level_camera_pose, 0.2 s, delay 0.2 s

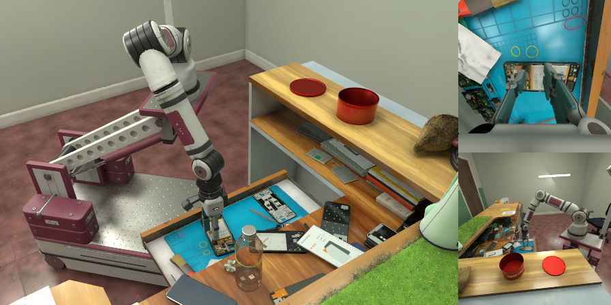R -68 931 862, 1 100 -4, -36 4 93, 33. Camera 980, -1 60 80, 100 2 0
R483733465501600496464504593033

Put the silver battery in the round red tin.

R484733464496599510465489593030
